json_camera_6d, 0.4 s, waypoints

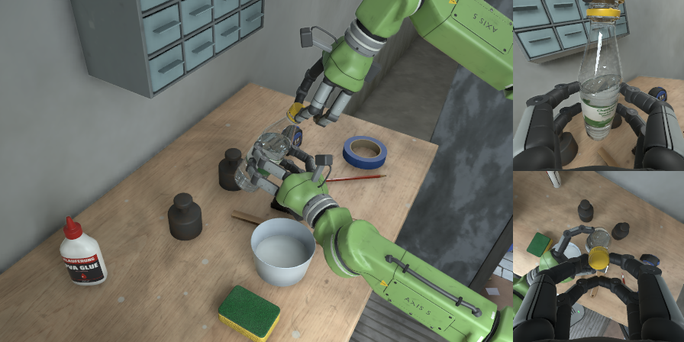R 92 -102 752, -44 60 67, 5 -72 69, 24, tips 18 -19 145, 18 21 146, -18 5 141, -18 -5 141. L 27 -31 820, -50 -61 62, 80 -6 59, 51, tips 18 35 147, 18 -32 146, -18 -32 146, -18 34 146. Camera 1581, 3 -76 -65
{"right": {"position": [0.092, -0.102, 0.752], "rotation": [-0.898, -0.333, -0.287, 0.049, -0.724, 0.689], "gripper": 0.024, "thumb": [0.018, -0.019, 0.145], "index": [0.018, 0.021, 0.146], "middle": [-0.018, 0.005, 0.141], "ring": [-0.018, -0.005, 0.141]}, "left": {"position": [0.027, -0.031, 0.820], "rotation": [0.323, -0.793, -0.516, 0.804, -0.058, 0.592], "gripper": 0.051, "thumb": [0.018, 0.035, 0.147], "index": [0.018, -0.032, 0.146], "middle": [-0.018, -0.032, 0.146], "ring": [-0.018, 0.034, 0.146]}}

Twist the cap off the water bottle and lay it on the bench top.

{"right": {"position": [0.094, -0.107, 0.750], "rotation": [-0.898, -0.249, -0.363, -0.053, -0.757, 0.651], "gripper": 0.009, "thumb": [0.019, 0.013, 0.128], "index": [0.019, -0.025, 0.118], "middle": [-0.018, -0.023, 0.122], "ring": [-0.018, 0.023, 0.122]}, "left": {"position": [0.027, -0.031, 0.819], "rotation": [0.325, -0.791, -0.518, 0.804, -0.058, 0.592], "gripper": 0.036, "thumb": [0.018, 0.020, 0.143], "index": [0.019, -0.016, 0.143], "middle": [-0.018, -0.014, 0.142], "ring": [-0.017, 0.015, 0.142]}}
